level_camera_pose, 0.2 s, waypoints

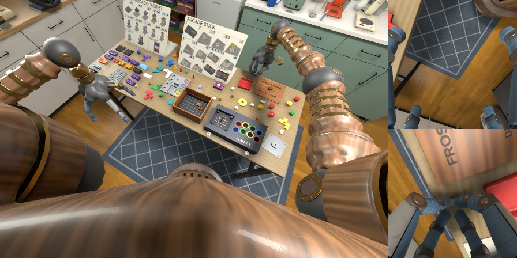R 452 682 754, 0 100 0, -100 0 7, 19, tips 0 -19 179, 19 0 179, 0 19 179, -19 0 179. L -400 555 376, 0 100 0, 69 0 -72, 195, tips 0 110 179, 110 0 179, 0 -110 179, -110 0 179. Base. Camera 1523, 1 91 41, 100 -1 0
R613671438500600500400500507019t500500500i500500500m500500500r500500500 L400639344500600500569500428195t500500500i500500500m500500500r500500500 B500500500

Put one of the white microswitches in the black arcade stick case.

R613674438500600500400500507018t500500499
